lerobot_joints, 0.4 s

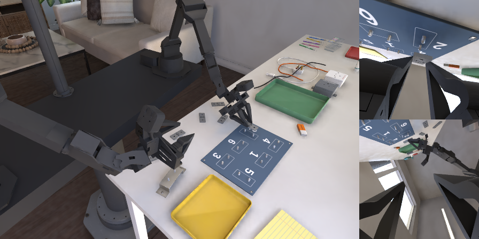R joints 28 27 96 108 53 -123, 490 -64 205, 21 97 -13, -97 22 8, 52. L joints 28 29 108 -125 18 138, 578 253 52, 80 -14 -58, 17 99 -1, 24. Camera 731 -447 613, -43 64 -63, 83 56 1
{"right_j1.pos": 28.3, "right_j2.pos": 27.5, "right_j3.pos": 96.4, "right_j4.pos": 108.2, "right_j5.pos": 52.6, "right_j6.pos": -122.8, "right_grip.pos": 79, "left_j1.pos": 27.9, "left_j2.pos": 29.4, "left_j3.pos": 108.1, "left_j4.pos": -125.3, "left_j5.pos": 17.7, "left_j6.pos": 137.9, "left_grip.pos": 36}

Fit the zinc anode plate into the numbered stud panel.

{"right_j1.pos": 28.3, "right_j2.pos": 27.4, "right_j3.pos": 96.4, "right_j4.pos": 108.2, "right_j5.pos": 52.6, "right_j6.pos": -122.8, "right_grip.pos": 79, "left_j1.pos": 28.0, "left_j2.pos": 31.2, "left_j3.pos": 107.8, "left_j4.pos": -128.9, "left_j5.pos": 18.5, "left_j6.pos": 142.3, "left_grip.pos": 21}
